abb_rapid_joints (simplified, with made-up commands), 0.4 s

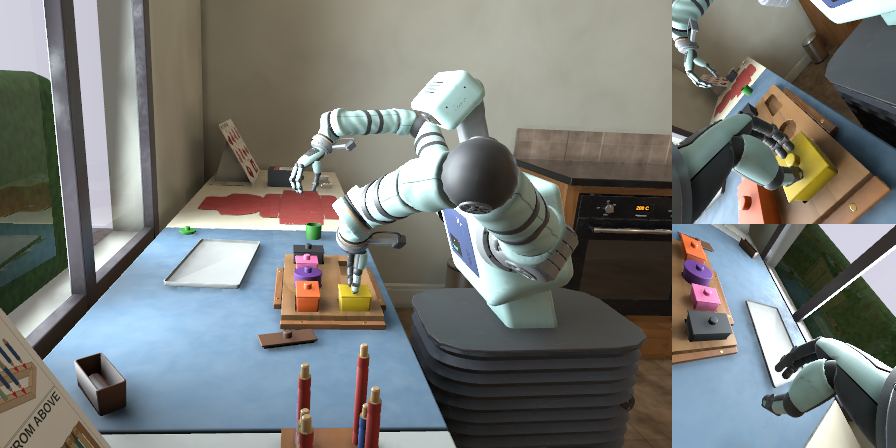R joints 61 124 -33 118 141 -58 8, 478 -347 972, 0 1 -100, 87 50 1, 32, tips 13 17 105, 20 61 106, 6 62 105. L joints -40 140 64 128 145 -37 -29, 385 87 867, -1 -2 -100, 2 100 -2, 22, tips 12 -22 105, 20 -57 106, 5 -56 106. Torso joints 105. Base. Camera 512 1026 1247, -8 -96 -26, -100 7 5
T_ROB_R: MoveAbsJ [60.6,123.7,-32.7,117.9,141.3,-58.3,7.5], v10, fine, tool0;
T_ROB_R: g_MoveTo 31.8;
T_ROB_R: Set_thumb [12.9,17.0,104.6];
T_ROB_R: Set_index [20.5,61.2,105.6];
T_ROB_R: Set_middle [5.8,61.6,105.0];
T_ROB_L: MoveAbsJ [-39.7,140.2,64.0,128.1,144.8,-37.2,-29.1], v10, fine, tool0;
T_ROB_L: g_MoveTo 21.6;
T_ROB_L: Set_thumb [12.0,-22.3,104.7];
T_ROB_L: Set_index [19.9,-56.9,105.9];
T_ROB_L: Set_middle [5.2,-56.0,105.6];
Set_torso [104.8];
Set_base [0.0,0.0,0.0];

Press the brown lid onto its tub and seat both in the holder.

T_ROB_R: MoveAbsJ [61.1,124.2,-32.6,117.9,142.0,-58.7,7.4], v10, fine, tool0;
T_ROB_R: g_MoveTo 31.9;
T_ROB_R: Set_thumb [13.2,17.3,104.6];
T_ROB_R: Set_index [20.4,61.3,105.6];
T_ROB_R: Set_middle [5.7,61.1,105.0];
T_ROB_L: MoveAbsJ [-39.2,139.3,66.8,127.9,145.2,-41.0,-25.4], v30, fine, tool0;
T_ROB_L: g_MoveTo 29.7;
T_ROB_L: Set_thumb [12.8,-16.6,104.7];
T_ROB_L: Set_index [19.9,-61.3,105.9];
T_ROB_L: Set_middle [5.2,-61.8,105.6];
Set_torso [102.5];
